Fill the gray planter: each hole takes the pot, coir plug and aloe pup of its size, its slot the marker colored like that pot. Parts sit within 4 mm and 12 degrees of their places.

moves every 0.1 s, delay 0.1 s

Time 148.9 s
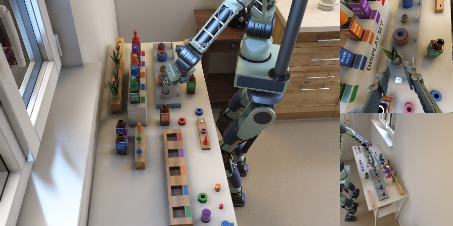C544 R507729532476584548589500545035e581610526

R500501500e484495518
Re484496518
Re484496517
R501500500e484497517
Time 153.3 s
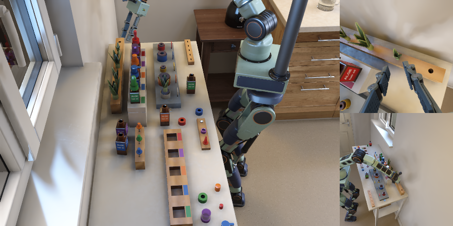C544 R449728626461585464433501574035e548626618

R489520491
R495511495
hold
R500500500
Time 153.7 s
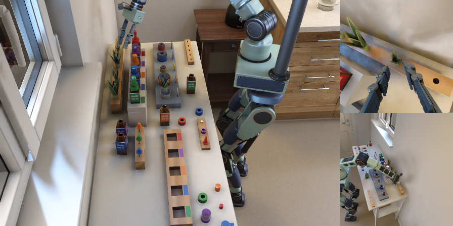C544 R445736623461584462430500572035e543633620

R500500500
R499502499
R496508497
R493515495501500500500
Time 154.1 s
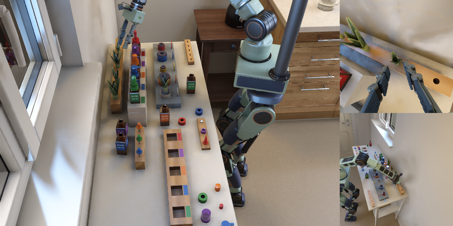C544 R445736623461584463431500572035e543633620

R492517494
R493515494
R496509496500500500500
hold
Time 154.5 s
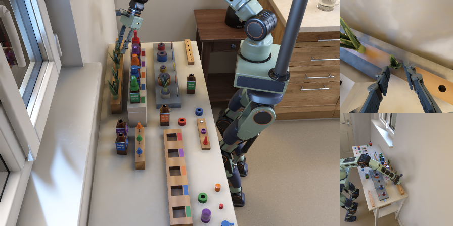C544 R442743620461585463431500572035e539638620

R500500500
R500500500500500500477
hold
hold
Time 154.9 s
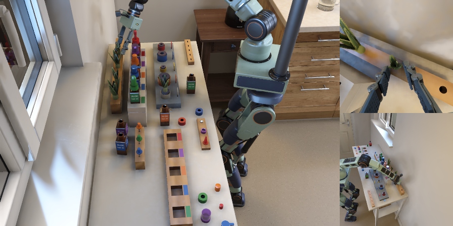C544 R442743620461585463431500572033e539638620

hold
hold
R500500501500500500497
hold
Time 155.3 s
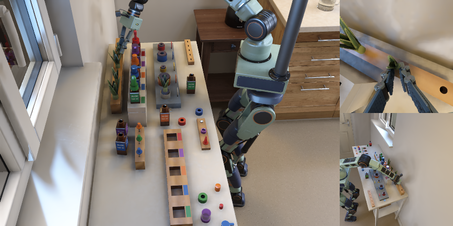C544 R442743620461585463430500572014e539638620

hold
hold
hold
R500488500
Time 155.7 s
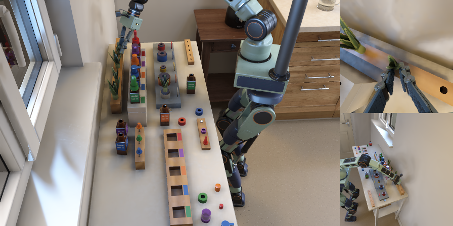C544 R442743620462584463430500572014e539638620

R501475499
R507466498
R516465497
R528468495
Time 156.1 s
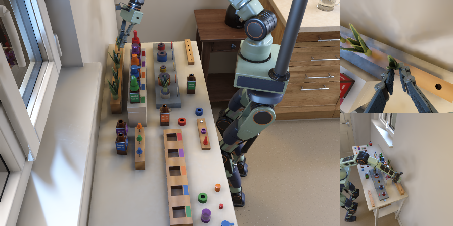C544 R443734620461585463431500572014e542633618

R539473493
R545479491
R546483489e533469486
R547489487e531472485
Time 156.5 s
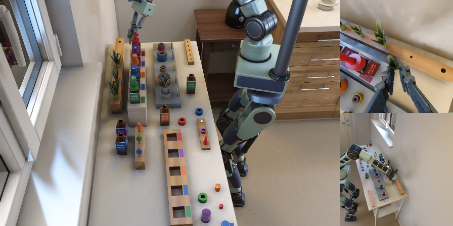C544 R458722617461585464431499572013e555618615

R547494484
R546501480
R543508476
R540516474
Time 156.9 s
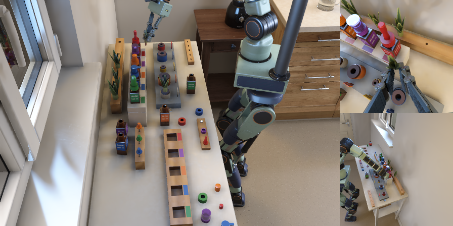C544 R481720609461584464431499572013e569607608

R536521475
R532527477
R527530480
R518528486
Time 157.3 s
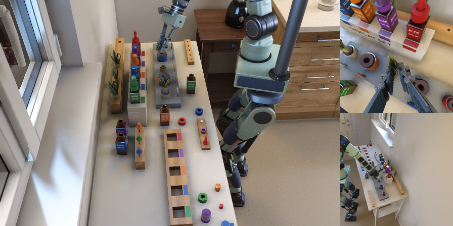C544 R494728599461585464431499572013e575603606

R509521494
R504512498
hold
hold
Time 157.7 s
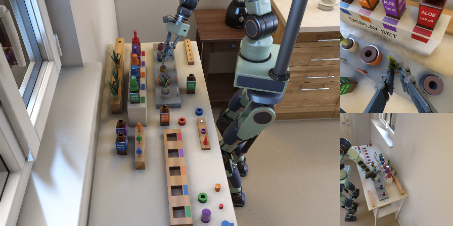C544 R500738596461585463431499572013e574606611

hold
R500501500499500499500
R500501500497500499500
R500501500496500499500
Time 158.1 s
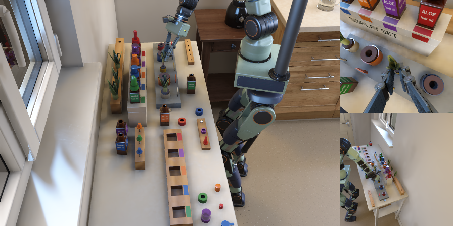C544 R500738596462585463431500572013e574606611

R500501501496500498500
R500503501497500498500
R500506500498500499500
R500509500
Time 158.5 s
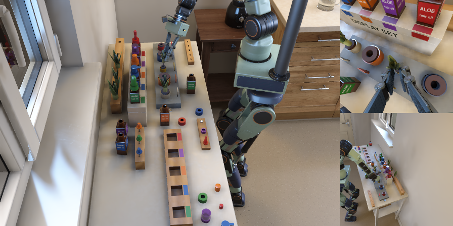C544 R500739596464583458431506572013e572608613

R500511500499500500500
R500511500
R500510500500500500516
R500506500
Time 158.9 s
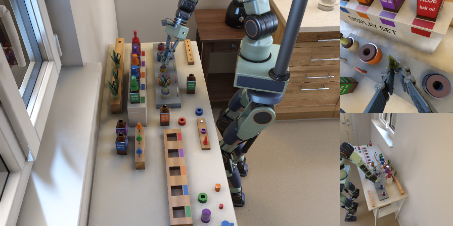C544 R500744596464583457431507572013e570611618

hold
hold
R500500500
hold
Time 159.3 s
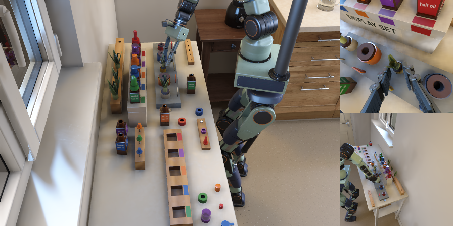C544 R500745596464583457431507572029e569612619

hold
R504489505
R509478511
R512471515500499500500
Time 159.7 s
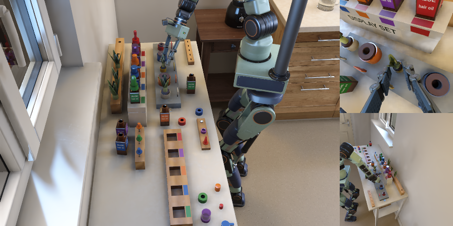C544 R501741597464583457431507572030e571611618

R511467513500498500500
R502461506501494500500
R492458495501490500516
R482458486500488500500
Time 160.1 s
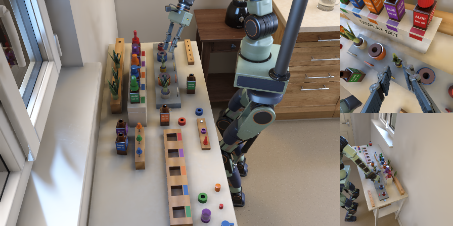C544 R504726601466583456426506567030e578603608

R476460480500488500500
R473463477500489500500
R469464474501490501500
R467468473501490501500
